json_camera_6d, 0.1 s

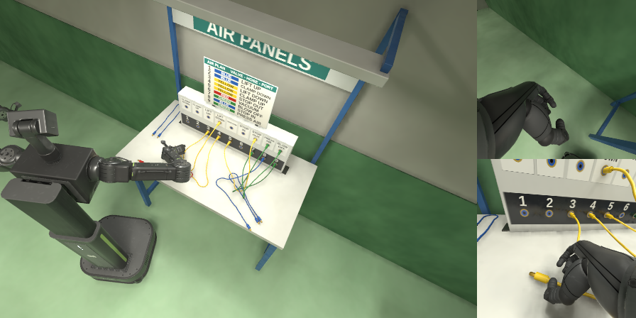R -403 -67 1695, -37 6 93, 86 -36 36, 14, tips 14 21 90, 14 58 91, 5 37 62, -9 34 56, -18 33 50. L -1135 -197 1435, 54 45 71, 62 36 -70, 14, tips 14 -21 90, 14 -58 91, 5 -37 62, -8 -34 56, -18 -33 50. Base. Camera 2212, 10 -58 -81
{"right": {"position": [-0.403, -0.067, 1.695], "rotation": [-0.359, -0.930, -0.078, 0.858, -0.362, 0.364], "gripper": 0.014, "thumb": [0.014, 0.021, 0.090], "index": [0.014, 0.058, 0.091], "middle": [0.005, 0.037, 0.062], "ring": [-0.009, 0.034, 0.056], "little": [-0.018, 0.033, 0.050]}, "left": {"position": [-1.135, -0.197, 1.435], "rotation": [0.576, -0.813, 0.083, 0.615, 0.365, -0.699], "gripper": 0.014, "thumb": [0.014, -0.021, 0.090], "index": [0.014, -0.058, 0.091], "middle": [0.005, -0.037, 0.062], "ring": [-0.008, -0.034, 0.056], "little": [-0.018, -0.033, 0.050]}, "base": [0.000, 0.000, 0.000]}

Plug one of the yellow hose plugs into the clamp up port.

{"right": {"position": [-0.405, -0.068, 1.700], "rotation": [-0.359, -0.930, -0.078, 0.859, -0.362, 0.363], "gripper": 0.014, "thumb": [0.014, 0.020, 0.091], "index": [0.014, 0.058, 0.092], "middle": [0.005, 0.037, 0.062], "ring": [-0.009, 0.034, 0.055], "little": [-0.018, 0.033, 0.050]}, "left": {"position": [-1.135, -0.197, 1.435], "rotation": [0.576, -0.813, 0.083, 0.615, 0.365, -0.699], "gripper": 0.014, "thumb": [0.014, -0.020, 0.091], "index": [0.014, -0.059, 0.092], "middle": [0.005, -0.037, 0.062], "ring": [-0.008, -0.034, 0.056], "little": [-0.018, -0.033, 0.050]}, "base": [0.000, 0.000, 0.000]}
